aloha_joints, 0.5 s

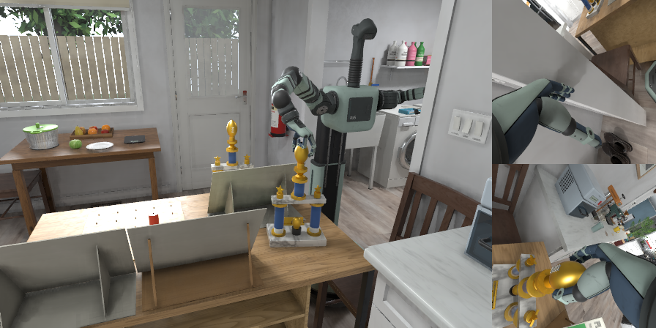R joints 146 47 -15 59 -16 -58 -59, 525 -532 1155, -1 0 -100, 88 48 0, 56, tips 12 5 105, 20 74 105, 6 73 106, -8 34 55. L joints 98 132 100 136 72 -27 -117, 218 400 1048, 0 1 -100, -77 64 0, 81, tips 13 10 103, 18 -89 104, 3 -90 105, -11 -90 102. Torso joints 811. Base. Camera 1506 -1069 1507, -89 29 -34, 31 95 1
[1.713, 2.304, 1.744, 2.369, 1.261, -0.477, -2.047, 1.00, 0.013, 0.010, 0.103, 0.018, -0.089, 0.104, 0.003, -0.090, 0.105, -0.011, -0.090, 0.102, 2.546, 0.824, -0.256, 1.033, -0.287, -1.006, -1.036, 0.70, 0.012, 0.005, 0.105, 0.020, 0.074, 0.105, 0.006, 0.073, 0.106, -0.008, 0.034, 0.055, 0.811, 0.000, 0.000, 0.000]

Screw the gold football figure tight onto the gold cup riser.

[1.713, 2.311, 1.747, 2.372, 1.262, -0.480, -2.050, 1.00, 0.013, 0.010, 0.103, 0.018, -0.089, 0.104, 0.003, -0.089, 0.105, -0.011, -0.090, 0.102, 2.245, 0.907, 0.069, 0.654, -0.404, -1.408, -1.217, 0.62, 0.012, 0.004, 0.105, 0.020, 0.065, 0.105, 0.006, 0.068, 0.106, -0.008, 0.034, 0.055, 0.811, 0.000, 0.000, 0.000]
